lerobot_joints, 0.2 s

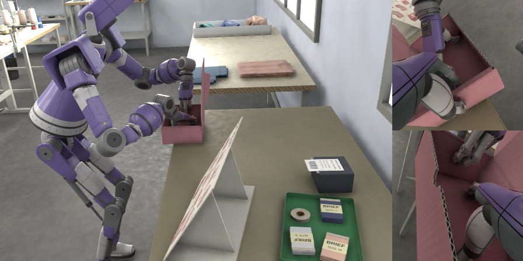R joints 50 28 -47 116 37 -70 0, 422 -2 797, 2 2 -100, 57 82 3, 96, tips 15 -37 105, 21 130 107, 4 131 108, -13 131 104. L joints 53 34 -23 109 72 -95 -51, 430 142 852, 1 7 -100, 0 100 7, 16, tips 14 -31 123, 23 -62 124, 6 -62 123, -10 -43 56. Torso joints 414. Base. Camera 627 -1618 1579, -8 90 -43, 100 6 -5
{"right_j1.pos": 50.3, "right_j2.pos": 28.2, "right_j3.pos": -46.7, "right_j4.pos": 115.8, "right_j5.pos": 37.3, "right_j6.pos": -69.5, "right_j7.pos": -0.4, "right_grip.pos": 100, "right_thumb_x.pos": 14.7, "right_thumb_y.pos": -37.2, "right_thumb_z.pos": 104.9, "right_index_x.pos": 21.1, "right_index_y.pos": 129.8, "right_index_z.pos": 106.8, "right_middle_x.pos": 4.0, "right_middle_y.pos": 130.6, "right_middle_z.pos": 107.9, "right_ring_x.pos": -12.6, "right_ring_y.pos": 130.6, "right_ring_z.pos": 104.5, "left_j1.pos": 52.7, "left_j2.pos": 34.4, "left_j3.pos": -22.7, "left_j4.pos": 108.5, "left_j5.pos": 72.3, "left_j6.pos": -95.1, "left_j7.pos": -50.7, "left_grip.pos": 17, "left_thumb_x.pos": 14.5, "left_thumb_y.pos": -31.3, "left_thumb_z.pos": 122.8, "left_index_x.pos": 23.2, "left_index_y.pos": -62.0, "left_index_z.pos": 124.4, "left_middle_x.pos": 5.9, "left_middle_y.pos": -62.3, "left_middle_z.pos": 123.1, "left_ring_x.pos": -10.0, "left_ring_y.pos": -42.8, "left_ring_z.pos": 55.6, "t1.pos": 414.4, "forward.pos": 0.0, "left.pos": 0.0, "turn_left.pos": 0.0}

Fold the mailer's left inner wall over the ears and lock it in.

{"right_j1.pos": 50.0, "right_j2.pos": 28.1, "right_j3.pos": -47.3, "right_j4.pos": 114.6, "right_j5.pos": 37.4, "right_j6.pos": -69.7, "right_j7.pos": -0.8, "right_grip.pos": 100, "right_thumb_x.pos": 16.2, "right_thumb_y.pos": -34.9, "right_thumb_z.pos": 106.9, "right_index_x.pos": 21.1, "right_index_y.pos": 129.6, "right_index_z.pos": 106.9, "right_middle_x.pos": 6.0, "right_middle_y.pos": 117.4, "right_middle_z.pos": 114.8, "right_ring_x.pos": -12.2, "right_ring_y.pos": 130.4, "right_ring_z.pos": 104.2, "left_j1.pos": 51.9, "left_j2.pos": 34.4, "left_j3.pos": -22.6, "left_j4.pos": 107.9, "left_j5.pos": 72.4, "left_j6.pos": -94.4, "left_j7.pos": -51.6, "left_grip.pos": 1, "left_thumb_x.pos": 15.5, "left_thumb_y.pos": -35.5, "left_thumb_z.pos": 122.7, "left_index_x.pos": 22.5, "left_index_y.pos": -57.7, "left_index_z.pos": 123.3, "left_middle_x.pos": 5.9, "left_middle_y.pos": -61.9, "left_middle_z.pos": 123.8, "left_ring_x.pos": -10.0, "left_ring_y.pos": -42.8, "left_ring_z.pos": 55.5, "t1.pos": 413.7, "forward.pos": 0.0, "left.pos": 0.0, "turn_left.pos": 0.0}
